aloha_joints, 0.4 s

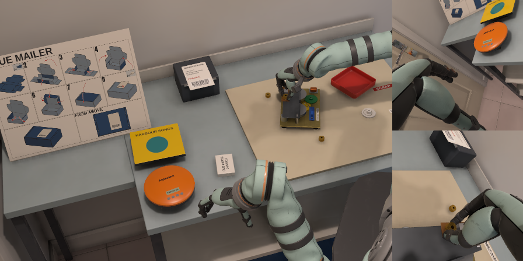R joints 7 67 -22 108 49 -74 87, 426 -441 70, 0 0 -100, 89 -46 0, 4, tips 13 27 105, 13 50 106, 6 36 62. L joints 19 -6 -19 131 43 -146 73, 392 102 193, 0 0 -100, -100 0 0, 81, tips 13 10 103, 18 -89 104, 3 -89 105. Torso joints 329. Base. Camera 84 775 1222, 33 -62 -71, -92 -39 -8
[0.323, -0.105, -0.329, 2.288, 0.743, -2.550, 1.274, 1.00, 0.013, 0.010, 0.103, 0.018, -0.089, 0.104, 0.003, -0.089, 0.105, 0.121, 1.175, -0.388, 1.887, 0.862, -1.283, 1.511, 0.05, 0.013, 0.027, 0.105, 0.013, 0.050, 0.106, 0.006, 0.036, 0.062, 0.329, 0.000, 0.000, 0.000]

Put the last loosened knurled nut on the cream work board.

[0.322, -0.105, -0.329, 2.290, 0.743, -2.551, 1.274, 1.00, 0.013, 0.010, 0.103, 0.018, -0.089, 0.104, 0.003, -0.089, 0.105, 0.133, 1.349, -0.493, 1.802, 1.099, -0.769, 0.779, 0.00, 0.014, 0.038, 0.102, 0.015, 0.038, 0.101, 0.006, 0.036, 0.058, 0.329, 0.000, 0.000, 0.000]
